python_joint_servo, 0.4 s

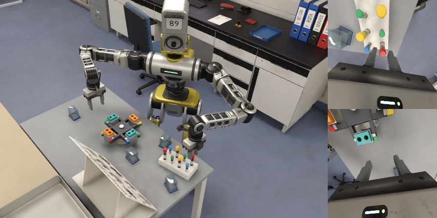R joints 89 92 -79 128 -84 98 -22, 301 -370 173, 0 0 -100, 85 -53 0, 62. L joints 73 44 -71 99 -101 99 -73, 460 202 112, 0 0 -100, -82 58 1, 32. Torso joints 384. Base. Camera 1426 289 1202, -74 -18 -64, -25 97 2
right.servo_j([1.549, 1.613, -1.380, 2.231, -1.466, 1.702, -0.386])
right.gripper.move(0.062)
left.servo_j([1.281, 0.762, -1.237, 1.721, -1.758, 1.734, -1.278])
left.gripper.move(0.032)
torso.move(0.384)
base.move(0.000, 0.000, 0.000)

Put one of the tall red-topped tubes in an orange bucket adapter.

left.servo_j([1.272, 0.764, -1.241, 1.721, -1.766, 1.723, -1.280])
